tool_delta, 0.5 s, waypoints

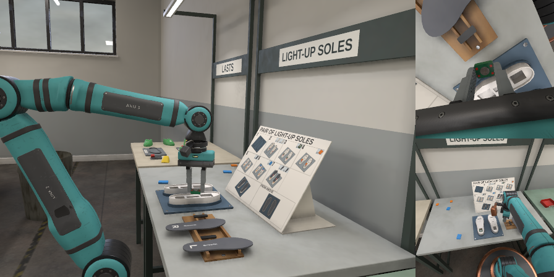R -30 306 981, 1 100 -1, -99 1 14, 31. Camera 398, 0 15 99, 100 -2 0

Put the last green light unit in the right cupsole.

R437567516499499452495
